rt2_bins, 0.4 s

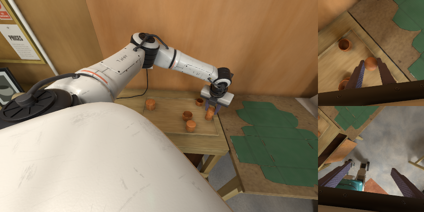R 390 -206 1276, 0 0 -100, 0 -100 0, 128. L 620 315 861, 32 11 -94, 34 -94 0, 39. Base. Head 57 44. Camera 115 69 1357, 39 60 -69, 84 -55 0

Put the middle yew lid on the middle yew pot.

0 128 128 128 128 128 128 0 128 128 115 128 128 128 199 128 128 128 128 128
